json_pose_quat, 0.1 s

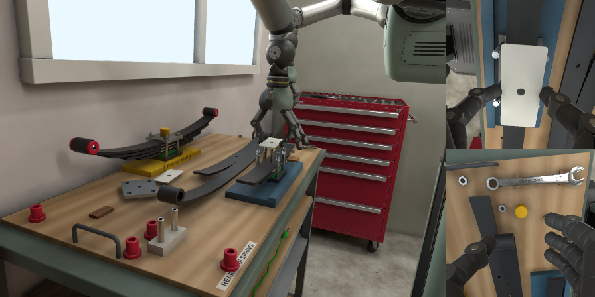R 457 -305 190, -1 -1 -100, -100 0 1, 54, tips 0 -37 145, 23 35 147, 0 35 147, -23 35 146. L 381 95 136, 1 1 -100, 100 1 1, 40, tips 0 30 145, 23 -82 143, 0 -28 146, -23 -91 139. Base. Camera 150 967 343, 39 -89 -26, -91 -41 5
{"right": {"position": [0.457, -0.305, 0.190], "rotation": [0.005, 0.706, -0.708, -0.002], "gripper": 0.054, "thumb": [0.000, -0.037, 0.145], "index": [0.023, 0.035, 0.147], "middle": [0.000, 0.035, 0.147], "ring": [-0.023, 0.035, 0.146]}, "left": {"position": [0.381, 0.095, 0.136], "rotation": [0.001, 0.705, 0.709, 0.004], "gripper": 0.040, "thumb": [0.000, 0.030, 0.145], "index": [0.023, -0.082, 0.143], "middle": [0.000, -0.028, 0.146], "ring": [-0.023, -0.091, 0.139]}, "base": [0.000, 0.000, 0.000]}

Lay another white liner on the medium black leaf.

{"right": {"rotation": [0.006, 0.706, -0.708, -0.001], "thumb": [0.000, -0.036, 0.145], "ring": [-0.023, 0.035, 0.147]}, "left": {"position": [0.381, 0.095, 0.135], "rotation": [-0.001, 0.707, 0.708, 0.003], "gripper": 0.026, "thumb": [0.000, 0.025, 0.144], "middle": [0.000, -0.020, 0.145]}}
